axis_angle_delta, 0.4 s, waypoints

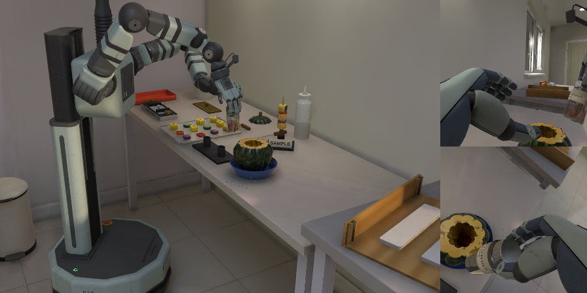R 548 -156 258, 1 40 -92, 58 -75 -32, 34, tips 13 17 105, 18 62 106, 4 63 106, -11 54 102. L 516 50 239, 23 -90 -36, -85 0 -52, 62, tips 12 -2 104, 18 -77 105, 3 -76 105, -10 -77 102. Base. Camera 703 -1720 747, -12 92 -37, 99 13 1

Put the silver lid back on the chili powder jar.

right position: 0.0 0.0 0.1; rotation: 0.93 -0.36 0.05 0.1; gripper: 1.9; thumb: 0.1 2.2 -0.6; index: -0.1 -1.5 -0.4; middle: 0.1 -0.9 -0.3; ring: 0.0 -0.1 0.0
left position: 0.0 0.0 0.0; gripper: 6.3; thumb: 0.0 0.0 0.0; index: 0.0 0.0 0.0; middle: 0.0 0.0 -0.1; ring: 0.0 0.0 0.0
base: 0.1 0.1 1.0
